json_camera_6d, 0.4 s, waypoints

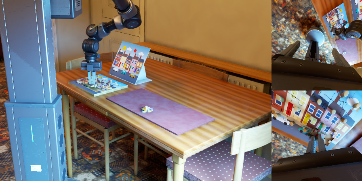R -250 -50 1858, -1 94 34, 100 4 -8, 10. L -442 -445 1679, -1 94 34, 100 2 -4, 110. Base. Camera 1420, 1 -94 -34
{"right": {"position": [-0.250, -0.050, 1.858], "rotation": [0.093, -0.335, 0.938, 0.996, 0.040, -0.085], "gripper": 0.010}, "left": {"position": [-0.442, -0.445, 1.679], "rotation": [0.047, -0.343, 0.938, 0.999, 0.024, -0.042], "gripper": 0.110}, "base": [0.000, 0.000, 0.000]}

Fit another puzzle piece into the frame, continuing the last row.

{"right": {"position": [-0.250, -0.044, 1.860], "rotation": [0.091, -0.337, 0.937, 0.996, 0.040, -0.083], "gripper": 0.000}, "left": {"position": [-0.442, -0.445, 1.680], "rotation": [0.047, -0.343, 0.938, 0.999, 0.023, -0.041], "gripper": 0.110}, "base": [0.000, 0.000, 0.001]}
